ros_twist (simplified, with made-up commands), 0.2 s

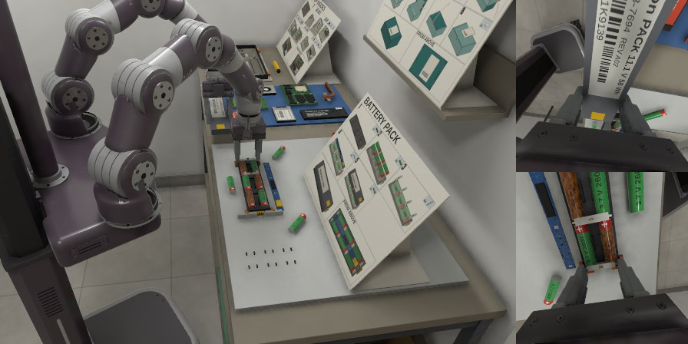R 472 -29 41, 0 0 -100, -90 43 0, 51. L 472 133 87, -15 -31 -94, 90 -43 0, 59. Base. Camera -123 -879 781, 48 63 -61, 82 -58 4

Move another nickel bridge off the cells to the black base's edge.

right_twist: {linear: {x: 0.000, y: 0.000, z: 0.031}, angular: {x: 0.00, y: 0.00, z: 0.00}}
right_gripper: {position: 0.047}
left_twist: {linear: {x: 0.000, y: 0.000, z: 0.000}, angular: {x: 0.00, y: 0.00, z: 0.00}}
left_gripper: {position: 0.049}
cmd_vel: {linear: {x: 0.000, y: 0.000}, angular: {z: 0.00}}
